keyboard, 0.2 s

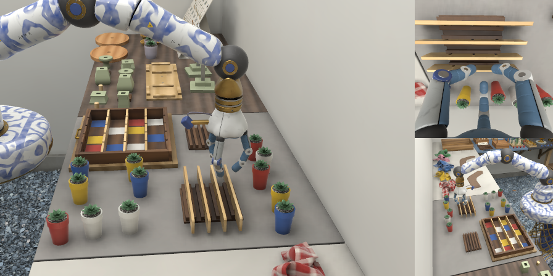R 53 552 982, -1 100 1, 39 0 92, 34, tips 0 -25 146, 22 12 147, -22 13 147. Base. Camera 639, 1 44 90, 100 -2 0

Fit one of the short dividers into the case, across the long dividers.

> d15 f8 s13
